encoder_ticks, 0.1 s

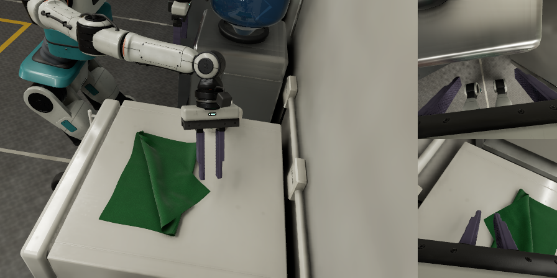R joints 102 42 -107 31 -104 79 62, 618 -636 74, 15 -47 -87, -95 -31 0, 30. L joints 116 0 -105 78 -62 82 -107, 437 -60 75, 0 0 -100, 0 -100 0, 128. Torso joints 259. Camera 616 -1170 717, -2 71 -70, 99 12 10
3208,2525,835,2399,868,2942,2752,30,3366,2044,858,2932,1348,2986,829,128,259

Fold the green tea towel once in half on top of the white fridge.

3195,2517,836,2383,867,2927,2739,30,3365,2044,858,2932,1349,2986,828,128,259
